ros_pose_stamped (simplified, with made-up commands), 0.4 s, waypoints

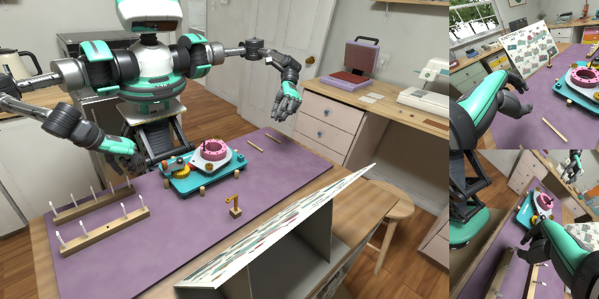R 422 -274 109, 0 -1 -100, 0 100 -1, 3, tips 15 33 125, 16 60 126, 7 43 74, -10 40 66, -21 39 59. L 519 253 177, 1 -47 -88, -88 41 -23, 31, tips 15 -24 124, 23 -69 125, 6 -70 125, -10 -40 66, -22 -39 60. Base. Camera 1005 -380 558, -64 52 -57, 61 79 4
right_pose: {position: {x: 0.4220, y: -0.2736, z: 0.1088}, orientation: {x: 0.001, y: -1.000, z: 0.006, w: 0.001}}
right_gripper: {position: 0.0031}
right_thumb: {thumb_x: 0.0146, thumb_y: 0.0334, thumb_z: 0.1248}
right_index: {index_x: 0.0157, index_y: 0.0597, index_z: 0.1258}
right_middle: {middle_x: 0.0066, middle_y: 0.0432, middle_z: 0.0738}
right_ring: {ring_x: -0.0101, ring_y: 0.0404, ring_z: 0.0661}
right_little: {little_x: -0.0211, little_y: 0.0390, little_z: 0.0595}
left_pose: {position: {x: 0.5191, y: 0.2531, z: 0.1773}, orientation: {x: 0.500, y: -0.831, z: 0.210, w: 0.122}}
left_gripper: {position: 0.0306}
left_thumb: {thumb_x: 0.0151, thumb_y: -0.0240, thumb_z: 0.1243}
left_index: {index_x: 0.0234, index_y: -0.0695, index_z: 0.1251}
left_middle: {middle_x: 0.0060, middle_y: -0.0697, middle_z: 0.1251}
left_ring: {ring_x: -0.0102, ring_y: -0.0400, ring_z: 0.0659}
left_little: {little_x: -0.0216, little_y: -0.0386, little_z: 0.0596}
base: {forward: 0.0000, left: 0.0000, turn_left: 0.000}

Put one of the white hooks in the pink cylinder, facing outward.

right_pose: {position: {x: 0.4218, y: -0.2753, z: 0.0883}, orientation: {x: 0.021, y: -1.000, z: 0.007, w: -0.001}}
right_gripper: {position: 0.0033}
right_thumb: {thumb_x: 0.0147, thumb_y: 0.0331, thumb_z: 0.1248}
right_index: {index_x: 0.0151, index_y: 0.0598, index_z: 0.1259}
right_middle: {middle_x: 0.0066, middle_y: 0.0434, middle_z: 0.0733}
right_ring: {ring_x: -0.0102, ring_y: 0.0402, ring_z: 0.0655}
right_little: {little_x: -0.0216, little_y: 0.0388, little_z: 0.0597}
left_thumb: {thumb_x: 0.0153, thumb_y: -0.0241, thumb_z: 0.1243}
left_middle: {middle_x: 0.0062, middle_y: -0.0703, middle_z: 0.1251}
left_ring: {ring_x: -0.0103, ring_y: -0.0399, ring_z: 0.0659}
left_little: {little_x: -0.0213, little_y: -0.0386, little_z: 0.0597}
